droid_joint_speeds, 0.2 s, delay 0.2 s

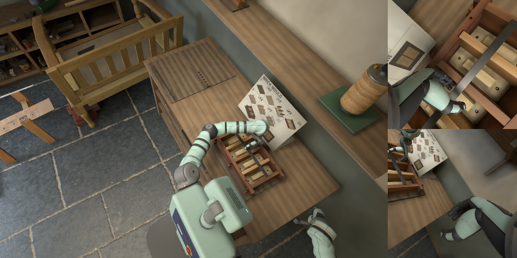R joints 80 69 -23 119 124 -122 85, 472 -195 325, 0 0 -100, 94 34 0, 32, tips 12 17 104, 18 62 105, 3 62 106. L joints 70 55 -45 77 130 -131 77, 527 273 98, -71 0 -71, -70 9 70, 41, tips 13 -13 105, 18 -67 105, 3 -66 105. Torso joints 194. Base. Camera -50 -97 1388, 23 44 -87, 88 -47 0

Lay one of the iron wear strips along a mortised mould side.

[0.01, 0.01, 0.00, 0.01, 0.01, 0.00, 0.01, 0.59, 0.000, 0.000, 0.000, 0.000, 0.000, 0.000, 0.000, 0.000, 0.000, -0.42, 0.23, 0.43, 0.80, -0.78, 0.61, -0.04, 0.62, 0.000, -0.021, 0.000, 0.000, 0.027, 0.000, 0.000, 0.023, 0.000, 0.000, 0.000, 0.000, 0.00]
